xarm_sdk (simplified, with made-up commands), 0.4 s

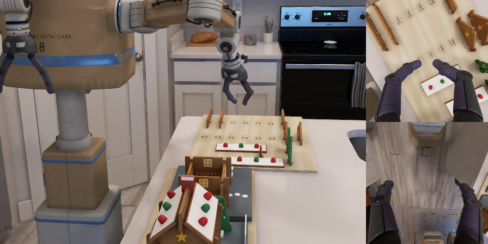R 347 7 291, 0 0 -100, 0 100 0, 126, tips 0 -74 146, 0 74 147. L -70 585 152, -35 16 -92, 45 89 -1, 21, tips 0 19 146, 0 -19 147. Base. Camera 1588 616 604, -94 -13 -30, -13 99 -2
right.set_servo_cartesian([347.2, 7.4, 290.5, -179.9, -0.1, -180.0])
right.set_gripper_position(850)
right.move_thumb(0.0, -74.4, 146.1)
right.move_index(0.0, 73.6, 146.7)
left.set_servo_cartesian([-69.6, 585.1, 151.6, -179.1, -22.8, 153.1])
left.set_gripper_position(143)
left.move_thumb(0.0, 19.3, 145.9)
left.move_index(0.0, -18.6, 146.7)
base.move(0.0, 0.0, 0.0)

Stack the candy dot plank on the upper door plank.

right.set_servo_cartesian([346.9, 7.5, 290.5, -179.9, -0.1, -180.0])
left.set_servo_cartesian([-193.2, 544.3, 127.2, -179.7, -26.2, 169.4])
left.set_gripper_position(145)
left.move_thumb(0.0, 19.5, 145.9)
left.move_index(0.0, -18.7, 146.7)
